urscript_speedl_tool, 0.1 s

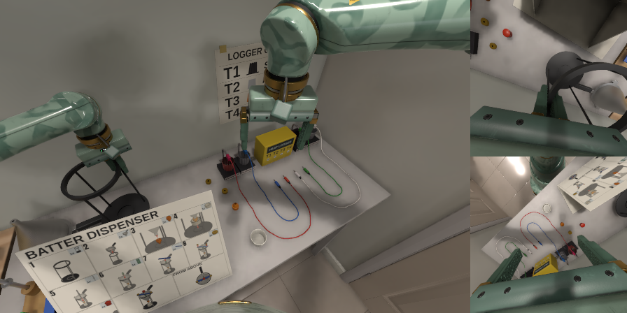R 81 280 299, 0 100 0, -100 0 -1, 110. L -339 444 357, 2 100 1, -81 2 -59, 7. Base. Head 0 47. Camera 1538, 0 73 68, 100 0 0

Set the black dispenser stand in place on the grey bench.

speedl(in_tool([0.000, 0.000, 0.000, 0.00, 0.00, 0.00]), a=5) # right
rq_move(0) # right
speedl(in_tool([-0.021, 0.000, 0.004, -0.03, 0.02, -0.67]), a=5) # left
rq_move(255) # left
set_base([0.000, 0.000, 0.00])
set_head([0.00, 0.00])
